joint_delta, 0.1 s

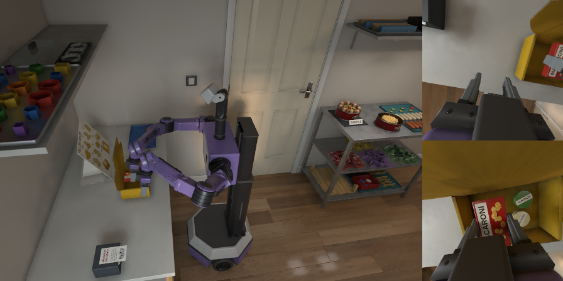R joints 93 4 97 69 -64 -113 98, 566 56 885, 20 1 -98, 6 -100 0, 59. L joints 141 57 55 114 -42 -99 83, 482 249 963, 21 3 -98, 6 -100 -2, 50. Torso joints 612. Base. Camera 286 1229 2019, -12 -79 -60, -99 12 4

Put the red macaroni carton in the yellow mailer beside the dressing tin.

R453503484505439548480497 L499500501500500500500500 B500500500
